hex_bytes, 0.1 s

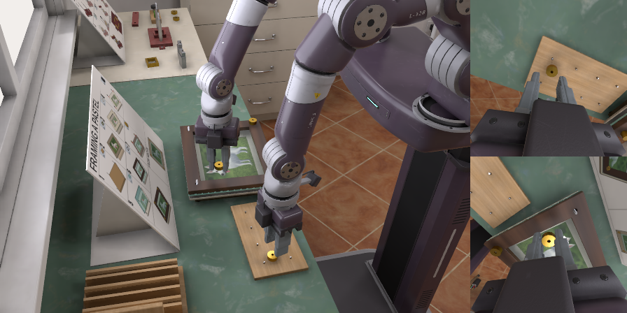R -34 688 847, 2 100 0, -99 2 14, 22. L 90 726 634, 0 100 -1, -45 1 89, 30. Base. Camera 792, 0 62 79, 100 -1 0

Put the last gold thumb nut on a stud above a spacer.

6FE8828047F57EF722FFF807802807800800800AD9800800800
